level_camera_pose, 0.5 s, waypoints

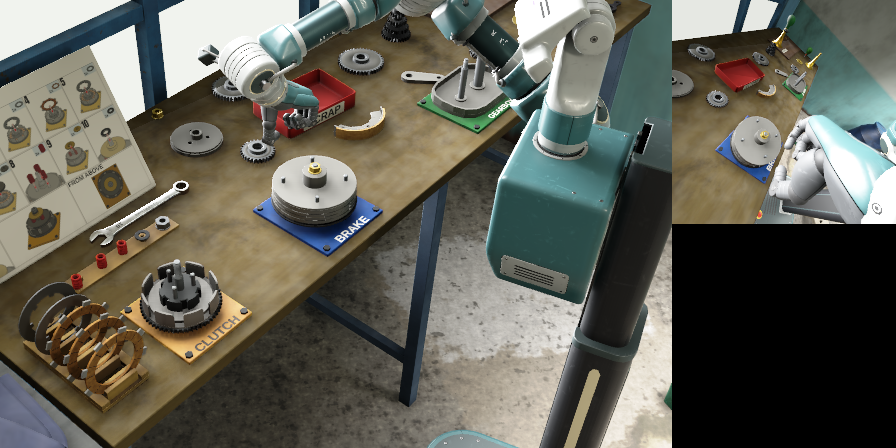R -56 945 1278, 0 100 0, 58 0 81, 15, tips 17 25 106, 17 67 107, 6 43 74, -10 41 66, -22 39 60. Base. Camera 2044, 2 67 74, 100 -3 0
R486736569500600500558500581015t500500500i500500500m500500500r500500500l500500500 B500500500

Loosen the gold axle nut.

R491746578500600500599500513016i500501500m500500501r500499500l501500501
